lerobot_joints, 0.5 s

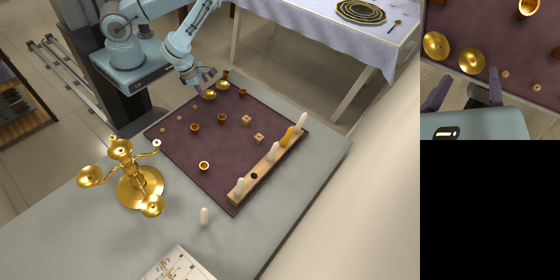R joints -59 69 -84 137 -46 -97 -86, 474 62 78, 36 24 -90, 56 -83 0, 72. Torso joints 480. Camera 942 -390 684, -39 42 -82, 72 70 2
{"j1.pos": -58.6, "j2.pos": 69.4, "j3.pos": -83.8, "j4.pos": 137.1, "j5.pos": -46.1, "j6.pos": -96.8, "j7.pos": -86.2, "grip.pos": 100, "t1.pos": 479.8}

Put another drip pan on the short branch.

{"j1.pos": -59.3, "j2.pos": 69.7, "j3.pos": -83.3, "j4.pos": 137.3, "j5.pos": -45.6, "j6.pos": -96.9, "j7.pos": -86.6, "grip.pos": 100, "t1.pos": 480.0}
